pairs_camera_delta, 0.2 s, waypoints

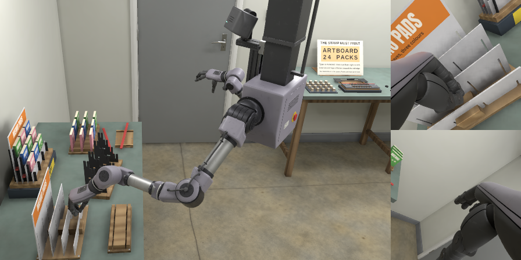R 57 -260 2255, -40 44 80, -79 -60 -6, 96, tips 15 -12 123, 26 105 124, 5 106 125, -16 106 122, -40 102 103. L -471 321 1575, -20 86 47, 98 13 17, 0, tips 14 -42 124, 21 -50 125, 5 -50 125, -11 -51 122, -29 -52 109. Base. Camera 1189, 6 -87 -50

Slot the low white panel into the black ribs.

R: thumb thumb_x=+0 thumb_y=+0 thumb_z=+0 index index_x=+0 index_y=+0 index_z=+0 ring ring_x=+0 ring_y=+0 ring_z=+0 | L: position x=+0 y=+0 z=+0 thumb thumb_x=+1 thumb_y=-4 thumb_z=-1 index index_x=+0 index_y=+2 index_z=-1 middle middle_x=+0 middle_y=+2 middle_z=-1 ring ring_x=+0 ring_y=+0 ring_z=-1 little little_x=+0 little_y=+0 little_z=+0 | base forward=+0 left=+0 turn_left=+0.0
